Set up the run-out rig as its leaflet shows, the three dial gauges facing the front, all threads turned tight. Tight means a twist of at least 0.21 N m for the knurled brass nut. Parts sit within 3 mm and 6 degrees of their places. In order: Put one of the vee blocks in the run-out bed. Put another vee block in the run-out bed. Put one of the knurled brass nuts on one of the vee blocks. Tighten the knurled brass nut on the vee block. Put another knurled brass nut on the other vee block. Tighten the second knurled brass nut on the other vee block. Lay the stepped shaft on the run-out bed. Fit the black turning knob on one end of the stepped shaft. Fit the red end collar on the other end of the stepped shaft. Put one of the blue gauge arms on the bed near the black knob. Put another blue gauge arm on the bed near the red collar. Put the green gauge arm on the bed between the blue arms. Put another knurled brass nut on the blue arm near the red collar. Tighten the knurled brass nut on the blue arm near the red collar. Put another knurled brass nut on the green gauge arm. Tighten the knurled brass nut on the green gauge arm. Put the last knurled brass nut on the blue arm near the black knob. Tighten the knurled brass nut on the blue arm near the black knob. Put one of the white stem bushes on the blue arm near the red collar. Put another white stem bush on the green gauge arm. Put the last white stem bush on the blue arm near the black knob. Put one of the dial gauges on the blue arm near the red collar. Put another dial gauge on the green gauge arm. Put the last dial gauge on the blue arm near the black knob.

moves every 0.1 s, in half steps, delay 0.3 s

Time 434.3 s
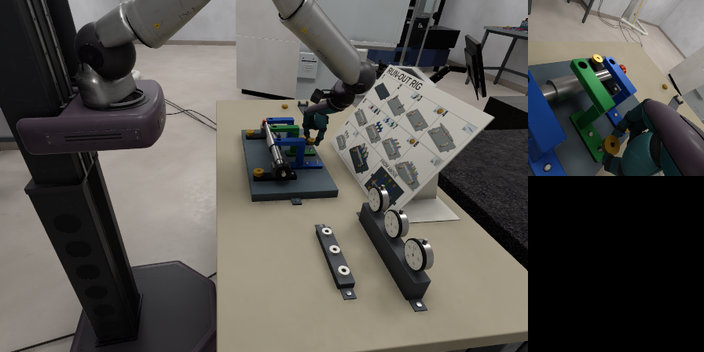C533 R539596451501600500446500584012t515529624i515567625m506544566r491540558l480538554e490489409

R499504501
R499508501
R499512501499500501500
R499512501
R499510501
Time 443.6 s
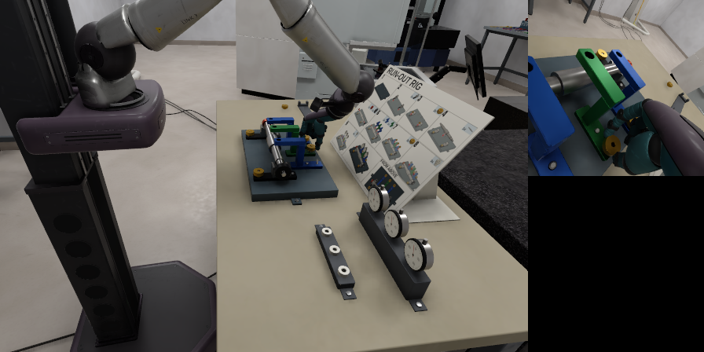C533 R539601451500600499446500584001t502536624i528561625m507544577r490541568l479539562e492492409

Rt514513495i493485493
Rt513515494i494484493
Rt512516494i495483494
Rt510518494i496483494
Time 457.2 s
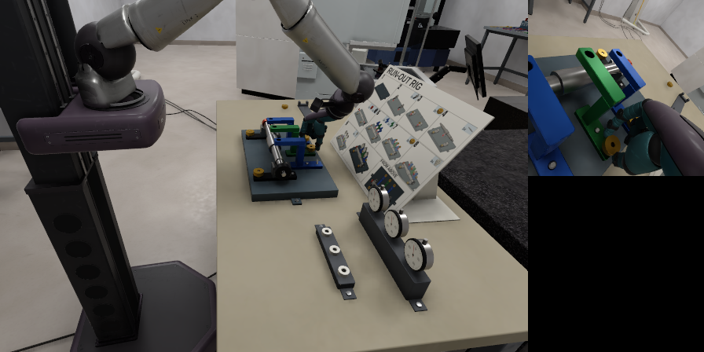C533 R539601451500600499446500584002t503536624i529561625m507544577r490541568l479539562e492493409

Rt513514495i493485494
Rt513516494i495484494
Rt512517493i495483493
Ri497482494
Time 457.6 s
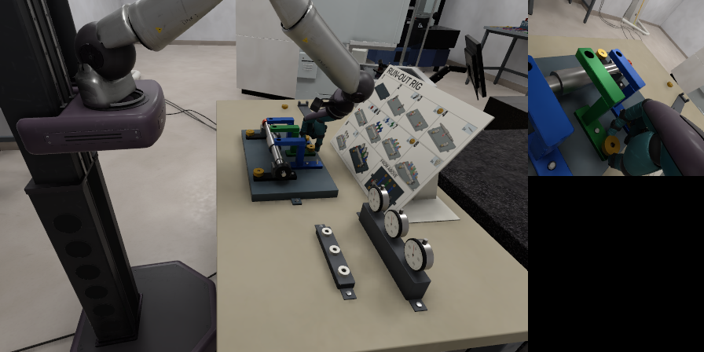C533 R539601451500600499446500584007t507532625i524564625m507544577r490541568l479539562e492493409

Rt502499499i496500499
Rt500497500i499503500
Rt499495500i499505500
Rt498496500i502503500
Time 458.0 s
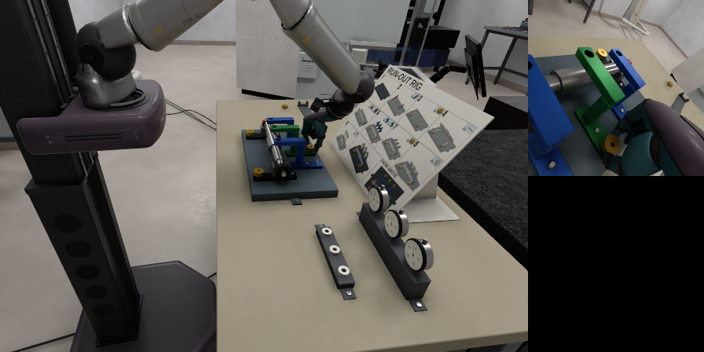C533 R539602451500600499446500584010t516530624i516566625m507544577r490541568l479539562e492493409

Rt492498500i507501500
Rt486503500i513496500
Rt484507500i514493500
Rt490509499i509492499
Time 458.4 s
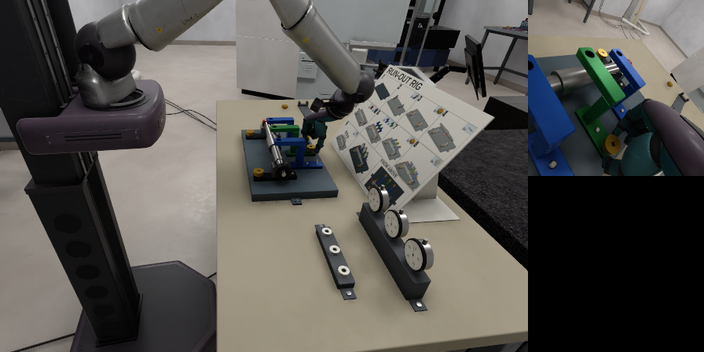C533 R539601451500600499446500584017t514525624i516570625m507544577r490541568l479539562e492493409

Rt501512499i501490498
Rt511516498i494485496
Rt514517497i492482494
Rt514509499i492487496
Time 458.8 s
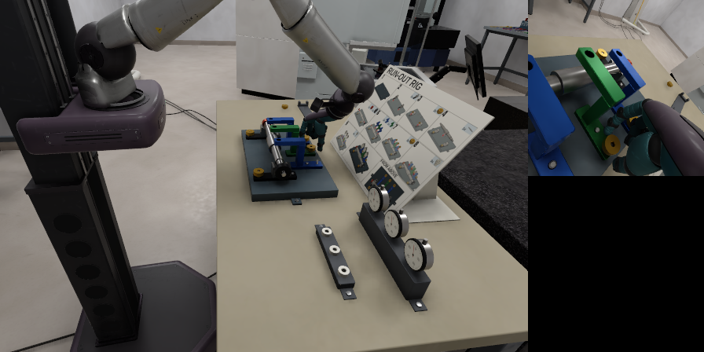C533 R539601451500600499446500584005t498534624i531562625m507544577r490541568l479539562e492493409

Ri492487495
Rt514510498
Rt513512496i493486494
Rt513514495
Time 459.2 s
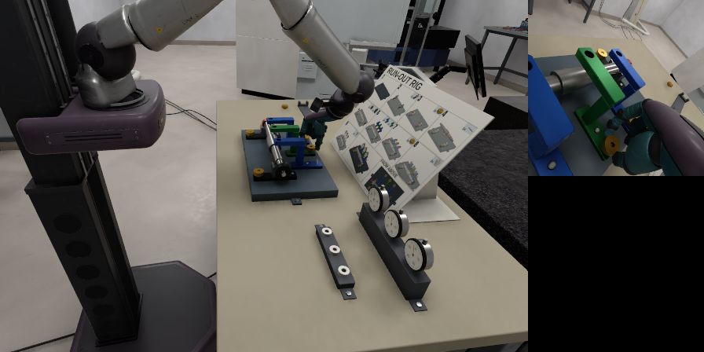C533 R539601451500600499446500584002t503536624i529561625m507544577r490541568l479539562e492493409

Rt513515494i493484493
Rt512516494
Rt511517494i496482494
Ri499482494
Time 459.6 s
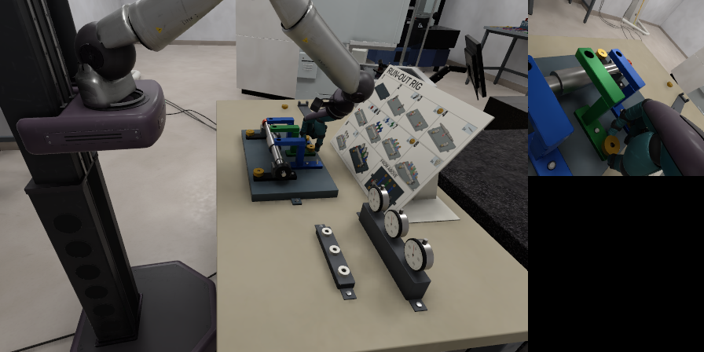C533 R539601451500600499446500584008t508531625i523565625m507544577r490541568l479539562e492493409

Rt501498499i498501500
Rt499495499i500504500
Rt498495500i501505500
Rt494497500i505503500
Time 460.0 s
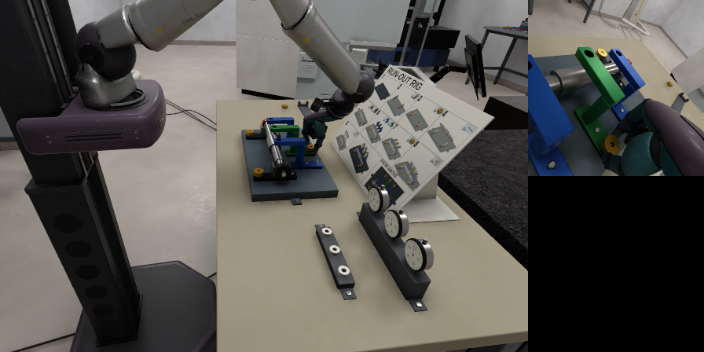C533 R539601451500600499446500584010t516530625i515566625m507544577r490541568l479539562e492493409

Rt488501500i511499500
Rt484506500i514494500
Rt487508500i513492500
Rt496510500i504491499
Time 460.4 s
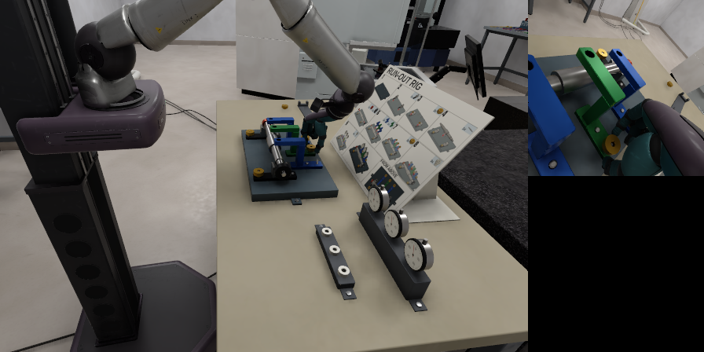C533 R539601451500600499446500584017t510525624i520570625m507544577r490541568l479539562e492493409

Rt507514499i496487497
Rt513517497i491483494
Rt515510499i492486496
Rt514509499
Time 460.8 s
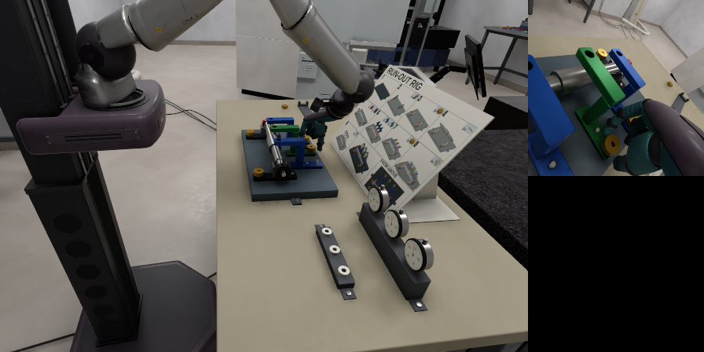C533 R539601451500600499446500584002t500536624i531561625m507544577r490541568l479539562e492493409

Rt514510498i493487495
Rt513512496i493486494
Rt513513495i493485493
Rt513515494i494484493
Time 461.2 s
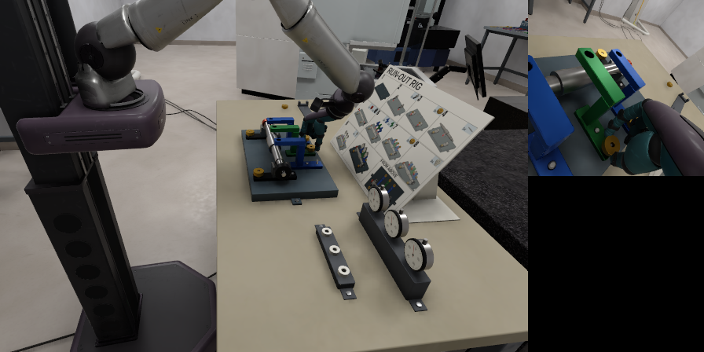C533 R539601451500600499446500584004t505534625i528562626m507544577r490541568l479539562e492493409

Ri495484494
R497500500t511517494i496483494
Rt509518493
Rt502499499i497501499
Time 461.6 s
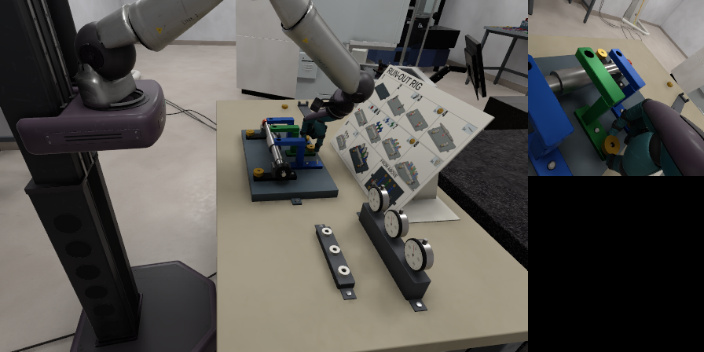C533 R539601451500600499446500584009t510530625i521565625m507544577r490541568l479539562e492493409

Rt500496500i499504500
Rt499495500i499505500
Rt496496500i502503500
Rt490499500i508500500
